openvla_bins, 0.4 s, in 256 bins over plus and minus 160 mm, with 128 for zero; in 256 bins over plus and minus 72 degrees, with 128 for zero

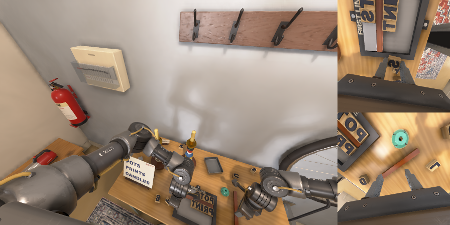R 364 486 585, 0 76 65, 73 -45 52, 60. L 46 466 619, 0 76 64, -47 57 -68, 33. Base. Camera 822, 0 -76 -65

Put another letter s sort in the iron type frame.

128 128 128 128 128 128 138 165 141 135 128 121 121 0 128 128 128
